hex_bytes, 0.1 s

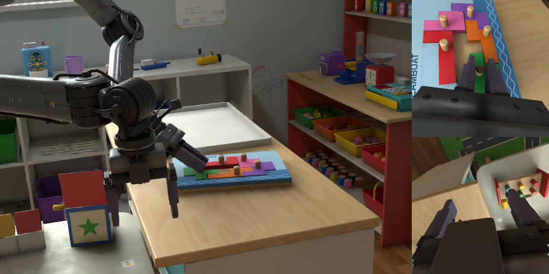R -132 427 895, 3 100 4, -99 3 -14, 94. L -38 474 1255, 79 59 -17, -21 0 -98, 21. Base. Camera 522, -2 31 95, 100 5 0

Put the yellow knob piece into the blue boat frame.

80080080080080080000085C7FE7BE800800800C80800800800
